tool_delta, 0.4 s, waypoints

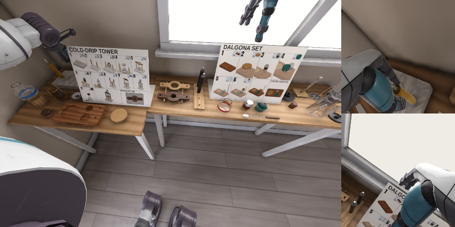R 294 173 489, -1 100 0, 1 0 100, 119, tips 21 -14 152, 30 130 154, 6 130 155. L -595 419 632, 0 100 0, 75 0 -66, 17, tips 21 -32 153, 23 -84 155, 9 -55 93. Base. Camera 554, 0 83 55, 100 0 0

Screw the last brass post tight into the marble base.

R501499499t500500500i500500500m500500500 L499499499501499499500t500500500i500500500m500500500 B500500500
